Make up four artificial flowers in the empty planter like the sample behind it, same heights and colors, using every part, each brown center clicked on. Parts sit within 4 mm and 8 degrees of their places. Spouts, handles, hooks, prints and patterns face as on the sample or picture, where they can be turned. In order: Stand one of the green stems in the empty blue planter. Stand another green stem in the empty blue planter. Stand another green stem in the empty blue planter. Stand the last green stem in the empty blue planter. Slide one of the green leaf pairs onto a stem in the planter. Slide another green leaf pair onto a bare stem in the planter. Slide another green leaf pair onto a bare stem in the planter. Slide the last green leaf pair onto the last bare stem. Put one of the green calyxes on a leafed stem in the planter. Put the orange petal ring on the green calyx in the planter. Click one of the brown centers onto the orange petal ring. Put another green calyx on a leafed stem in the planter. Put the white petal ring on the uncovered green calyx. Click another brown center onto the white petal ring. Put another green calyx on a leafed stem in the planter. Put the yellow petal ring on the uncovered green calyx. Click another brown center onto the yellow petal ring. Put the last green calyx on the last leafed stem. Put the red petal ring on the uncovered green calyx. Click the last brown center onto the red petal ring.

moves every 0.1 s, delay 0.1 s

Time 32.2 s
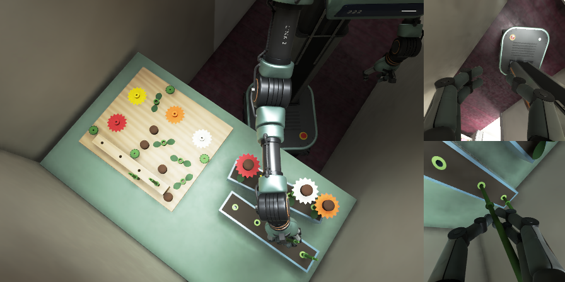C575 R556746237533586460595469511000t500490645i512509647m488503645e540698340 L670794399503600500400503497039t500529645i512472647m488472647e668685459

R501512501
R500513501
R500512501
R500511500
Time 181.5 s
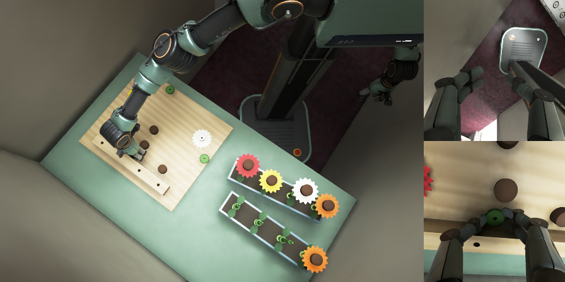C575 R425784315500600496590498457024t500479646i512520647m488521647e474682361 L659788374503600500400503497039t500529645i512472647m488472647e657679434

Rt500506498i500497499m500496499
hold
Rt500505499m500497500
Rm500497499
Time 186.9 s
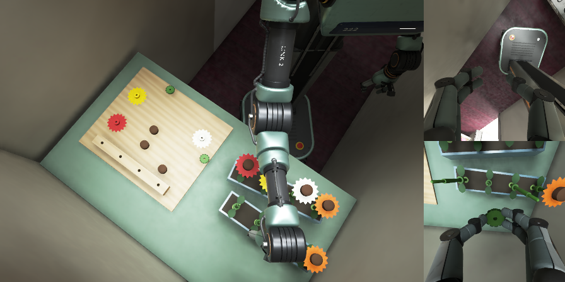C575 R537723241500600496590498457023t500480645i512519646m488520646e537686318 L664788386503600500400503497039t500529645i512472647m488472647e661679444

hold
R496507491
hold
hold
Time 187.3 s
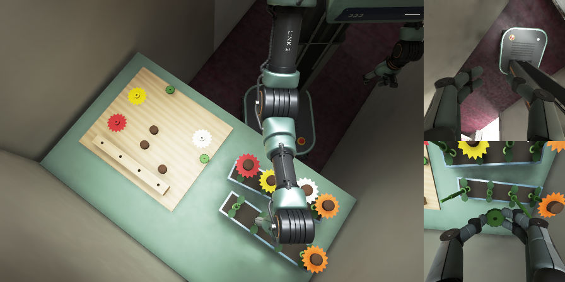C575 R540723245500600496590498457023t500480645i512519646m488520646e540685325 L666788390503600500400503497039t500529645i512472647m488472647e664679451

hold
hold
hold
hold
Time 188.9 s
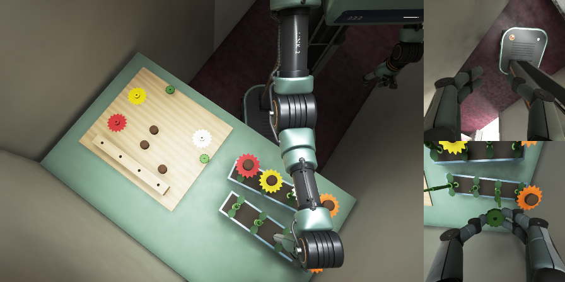C575 R551716236500600496590498457023t500480645i512520646m488520646e547675316 L666788390503600500400503497039t500529645i512472647m488472647e664679451

hold
hold
hold
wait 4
R506503504
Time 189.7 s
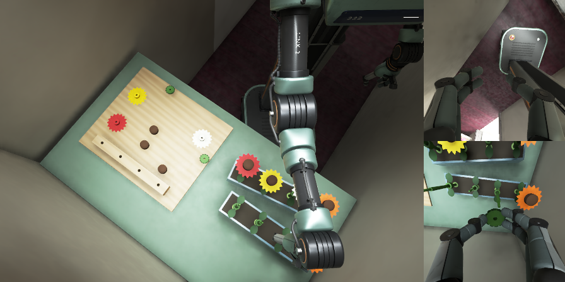C575 R551716236500600496590498457023t500480645i512519646m488520646e548675316 L666788390503600500400503497039t500529645i512472647m488472647e664679451

R512505506
R510508505
R504509503
R500509501
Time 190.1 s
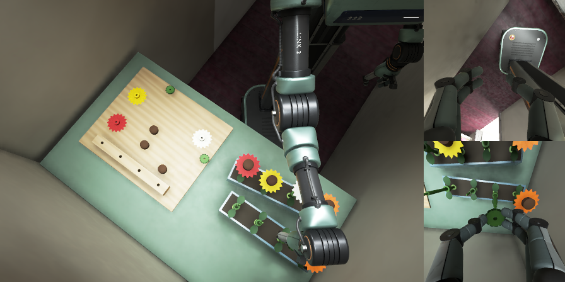C575 R555718237500600496590498457023t500480645i512520646m488520646e550676317 L666788390503600500400503497039t500529645i512472647m488472647e664679451

R500510500
R503515501
R506519502
R506517502
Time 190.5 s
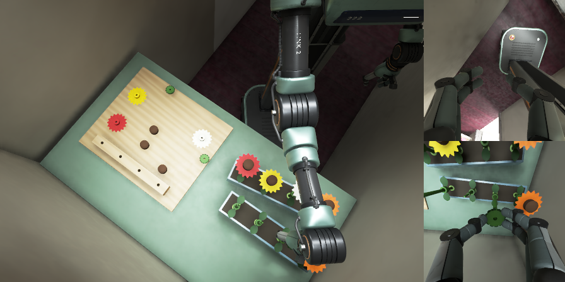C575 R555723238500600496590498457023t500480645i512519646m488520646e550677318 L666788390503600500400503497039t500529645i512472647m488472647e664679451

R503512502
R501506501
hold
hold
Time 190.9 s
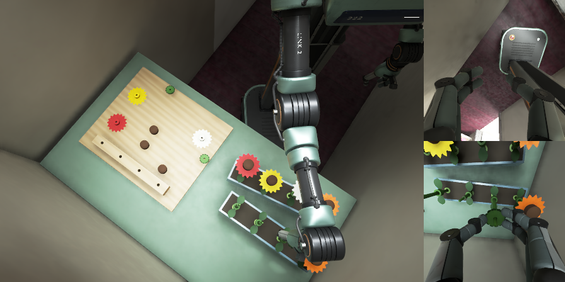C575 R557728238500600496590498457023t500480645i512519646m488520646e551679319 L666788390503600500400503497039t500529645i512472647m488472647e664679451

hold
R500501500t500503499i500497499m500498500
R500502500t500499500i500499500m500499500
Rt500499500i500502500m500501500
Rt500498500i500503500m500503500
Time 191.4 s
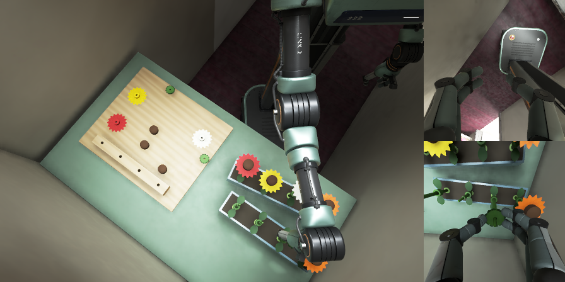C575 R557728238500600496590498457024t500478646i512520647m488521646e551678319 L666788390503600500400503497039t500529645i512472647m488472647e664679451

Rt500497500i500504500m500504500
R500499501t500494500i500506500m500507500
R500489501m500504500
R498478501
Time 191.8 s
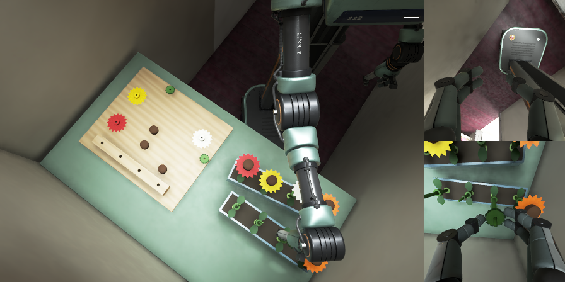C575 R557727238500600496590498457034t500474646i512525647m488526646e551678319 L666788390503600500400503497039t500529645i512472647m488472647e664679451

R492468501m500501500
R484465502t500499500
R469472504
R456484506501500500500
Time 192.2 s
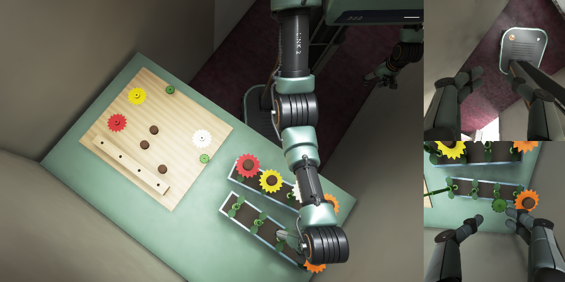C575 R552714238500600496590498457038t500472646i512527647m488527646e549677317 L666788390503600500400503497039t500529645i512472647m488472647e664679451

R447497510
R446506513
R448514518
R450518521501500500500
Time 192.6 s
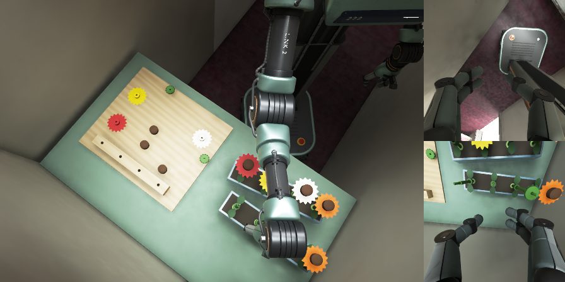C575 R530713242500600497590498457038t500471646i512527647m488527646e536679319 L666788390503600500400503497039t500529645i512472647m488472647e664679451

R454522524
R457525526
R460528529
R463530532
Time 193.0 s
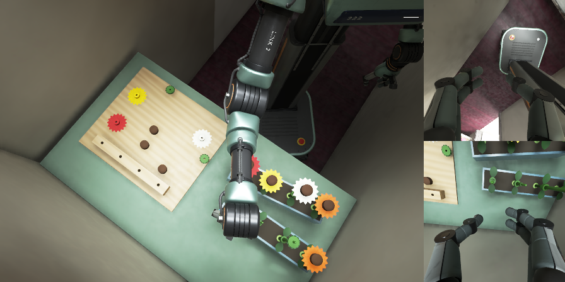C575 R511723252500600498590499457038t500471646i512527647m488527646e521685328 L666788390503600500400503497039t500529645i512472647m488472647e664679451

R467531536501500500500
R471531538
R475533541
R478533542
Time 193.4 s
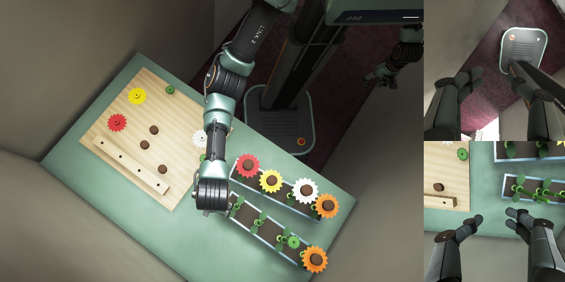C575 R498736267500600498590499457039t500471646i512527647m488527646e508691344 L666788390503600500400503497039t500529645i512472647m488472647e664679451

R483533543
R486533545
R489532545501500499500
R491532547
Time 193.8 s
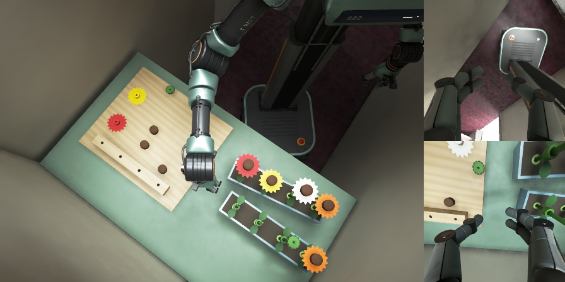C575 R490749286500600498590499457039t500471646i512527647m488527646e496693363 L666788390503600500400503497039t500529645i512472647m488472647e664679451

R494532547
R497533548
R499532548
R501531549
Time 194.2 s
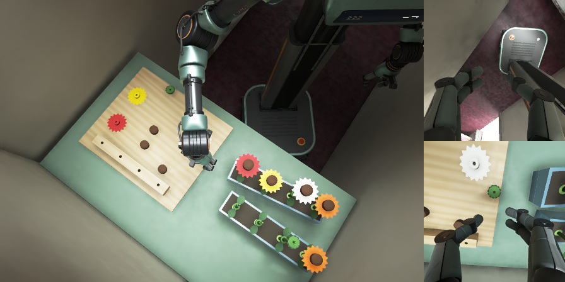C575 R488762306501600499590499457039t500471646i512527647m488527646e488690382 L666788390503600500400503497039t500529645i512472647m488472647e664679451

R502530548
R503528544
R503522535
R503516525
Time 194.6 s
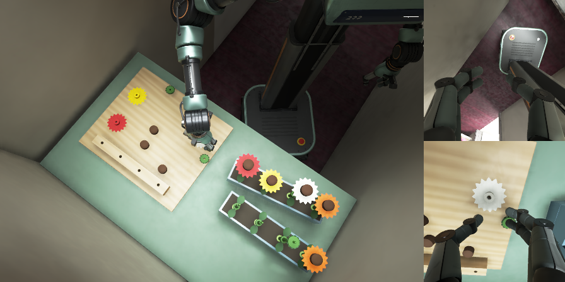C575 R489774325501600499590499457039t500471646i512527647m488527646e485685397 L666788390503600500400503497039t500529645i512472647m488472647e664679451

R502510514
R501506507
R500503502
hold
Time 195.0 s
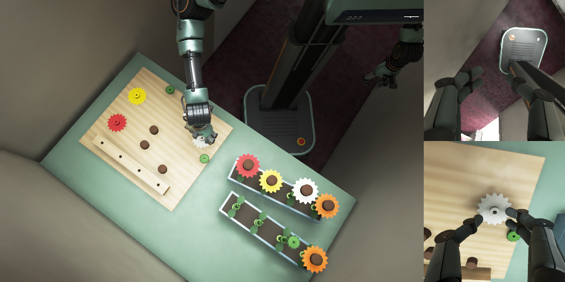C575 R489778331501600499590499457039t500471646i512527647m488527646e485684402 L666788390503600500400503497039t500529645i512472647m488472647e664679451

hold
hold
R501509500t500505500i500495500m500495500
R501517500
R501517500t500505500i500495500m500495500
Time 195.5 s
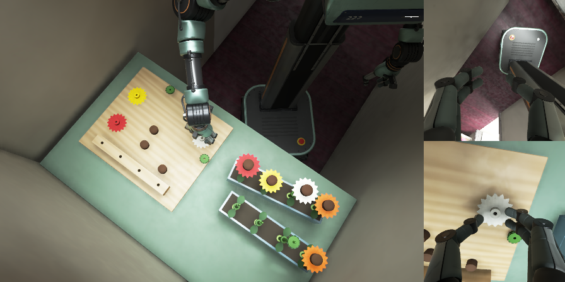C575 R489780331501600499590499457034t500474646i512525647m488525646e486685402 L666788390503600500400503497039t500529645i512472647m488472647e664679451

R500511500t500505500i500495500m500495500
R500506500t500505500i500495500m500495500
Rt500505500i500495500m500495500
Rt500505500i500495500m500495500
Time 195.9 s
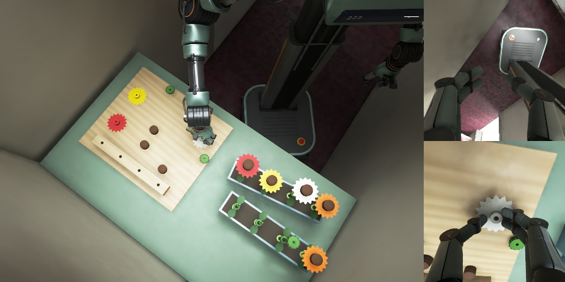C575 R489784331501600499590499457022t500480645i512519647m488519646e490689401 L666788390503600500400503497039t500529645i512472647m488472647e664679451

Rt500505500i500495500m500495500
Rt500504500i500495500m500501500
Rt500504500i500501500m500501500
Rt500501499i500499499m500497499
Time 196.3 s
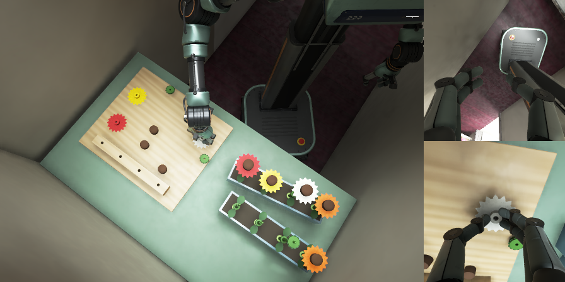C575 R489784331501600499590499457014t500485645i512515647m488517647e490689401 L666788390503600500400503497039t500529645i512472647m488472647e664679451

Rt500504498i500495498m500494498
Rt500508497i500490497m500491497
Rt500509497
R500500500
R500491500m500493498
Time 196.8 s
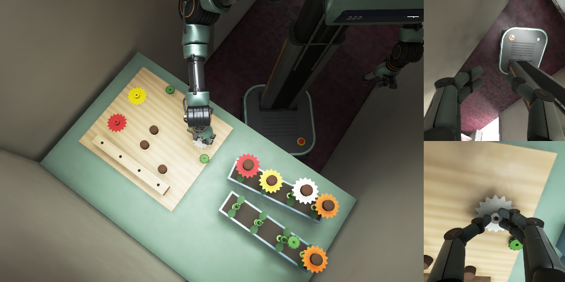C575 R489784331501600499590499457011t500486645i512514646m488515646e490689401 L666788390503600500400503497039t500529645i512472647m488472647e664679451

R500479499499501500500
R500465494496501502500t500509496
R501457487492501502500
R504454479490501502500
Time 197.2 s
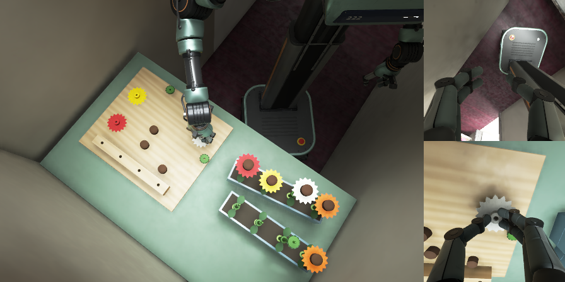C575 R489775330500600497590499456011t500486645i512514646m488515646e483681402 L666788390503600500400503497039t500529645i512472647m488472647e664679451

R505454474491502502500
R506457470492502502500
R507459466493501501500
R509462464494501501500
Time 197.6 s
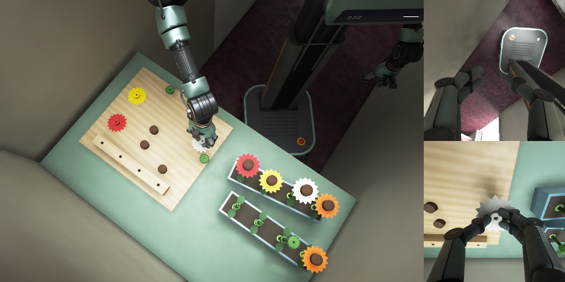C575 R490756319496599484589496454011t500486645i512514646m488515646e469661395 L666788390503600500400503497039t500529645i512472647m488472647e664679451

R509463463495502501500
R511465462496502500500
R512467461496501500500
R515469459497501501500
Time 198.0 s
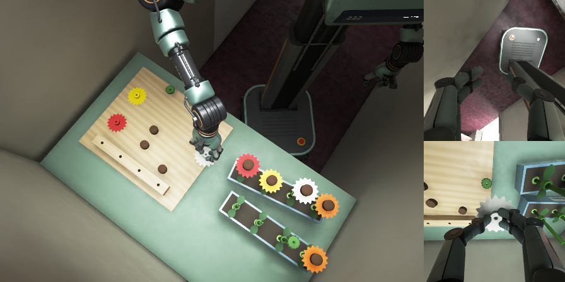C575 R494739304495597477588493453011t500486645i512514646m488515646e468661388 L666788390503600500400503497039t500529645i512472647m488472647e664679451

R517471457498501501500
R521474456500502500500
R523478456
R527481456501501500500
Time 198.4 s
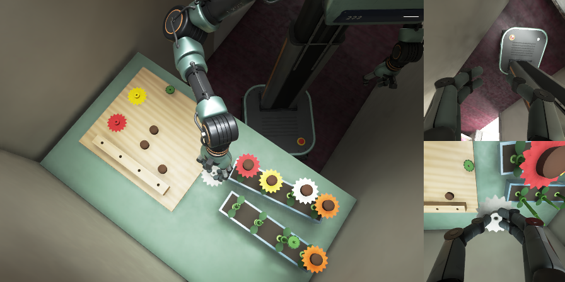C575 R501727286494596474587492451011t500486645i512514646m488515646e484685376 L666788390503600500400503497039t500529645i512472647m488472647e664679451

R530484456502501499500
R533489459503502499500
R535493460504502499500
R538496461506501499500
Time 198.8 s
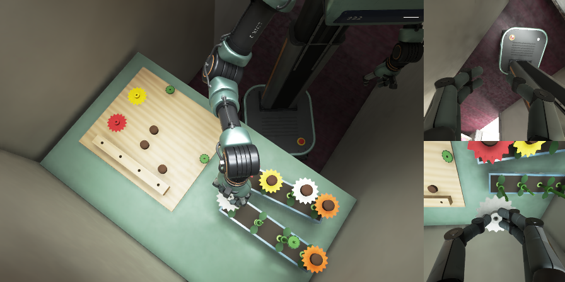C575 R513720268496597477586492449011t500486645i512514646m488515646e509697353 L666788390503600500400503497039t500529645i512472647m488472647e664679451

R540498462507501498500
R541500463507501498500
R541499465507501498500
R537497468507501498500
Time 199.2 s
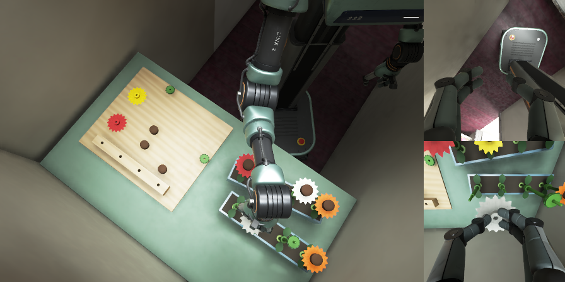C575 R530719252498599488585495447011t500486645i512514646m488515646e532692332 L666788390503600500400503497039t500529645i512472647m488472647e664679451

R531494472507501498500
R520494480505501498500
R511496489503501499500
R504499496
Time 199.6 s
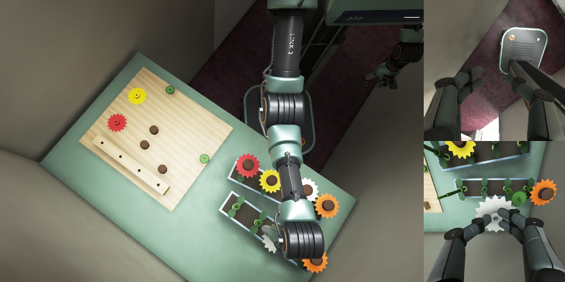C575 R543716240500600498584498446011t500486645i512514646m488515646e542678318 L666788390503600500400503497039t500529645i512472647m488472647e664679451

R501500500500500500500
hold
hold
hold
hold
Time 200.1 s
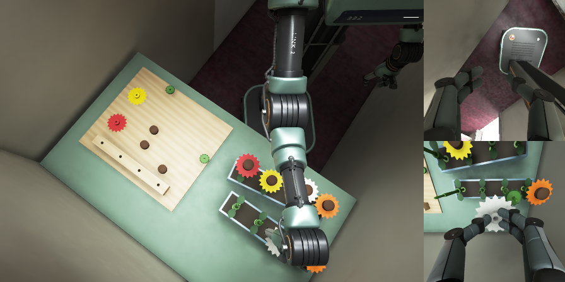C575 R545716239501600499584499446011t500486645i512514646m488515646e543676317 L666788390503600500400503497039t500529645i512472647m488472647e664679451

hold
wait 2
R518502499
R535503498500501500500
R534503498
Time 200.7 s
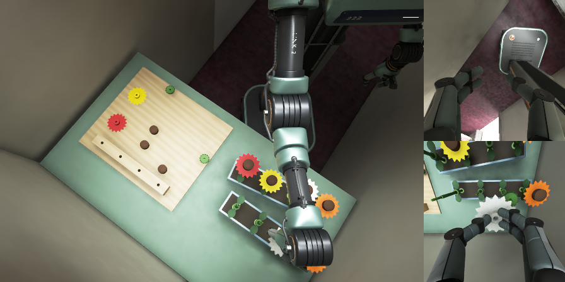C575 R549716239501600499584499446011t500486645i512514646m488515646e545676317 L666788390503600500400503497039t500529645i512472647m488472647e664679451

R520503500
R507505501
R501507501
R498508500
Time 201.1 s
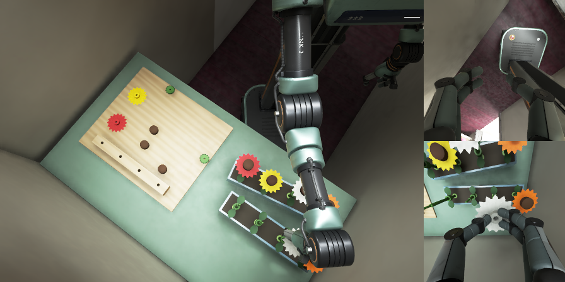C575 R557718238500600499584499445011t500486645i512514646m488515646e551675316 L666788390503600500400503497039t500529645i512472647m488472647e664679451

R499508500
R500508501
R501509501
R500510501
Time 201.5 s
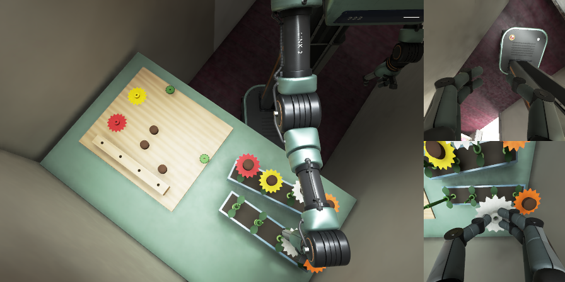C575 R556721238501600499584499445011t500486645i512514646m488515646e550676317 L666788390503600500400503497039t500529645i512472647m488472647e664679451

R500509501
hold
R500502501
hold
